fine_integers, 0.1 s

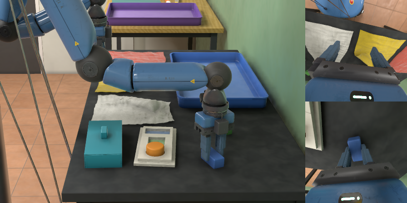R 520 -361 27, 0 0 -100, 98 22 0, 33. L 277 202 139, 4 0 -100, 16 99 0, 94. Base. Camera 118 -1513 673, 19 91 -38, 98 -20 1
52041,-36094,2742,19591,24540,-58,3277,27670,20191,13935,2533,30903,8,9400,0,0,0

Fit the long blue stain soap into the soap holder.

51898,-35861,3712,19485,24627,-59,2277,27671,20197,13933,2533,30902,8,9400,6,3,0
